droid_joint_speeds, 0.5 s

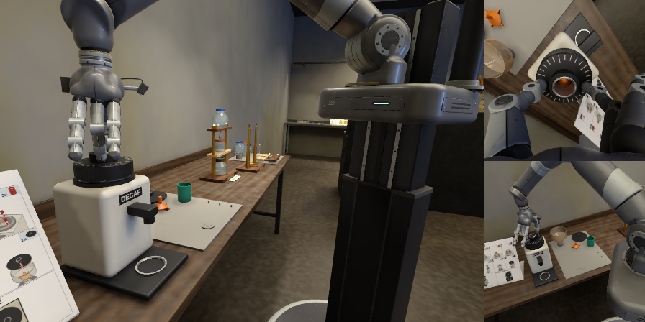R joints 33 51 18 77 -34 63 -109, 670 -252 286, 0 0 -100, 17 98 0, 66, tips 0 -46 176, 30 123 159, 0 43 178, -30 125 157. Torso joints 914. Base. Camera 712 381 388, -54 -81 -21, -84 55 3

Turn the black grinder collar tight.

[0.19, 0.05, 0.31, 0.02, -0.32, 0.06, -1.62, 0.56, 0.000, 0.000, 0.000, 0.000, 0.000, 0.000, 0.000, 0.000, 0.000, 0.000, 0.000, 0.000, 0.000, 0.000, 0.000, 0.000]
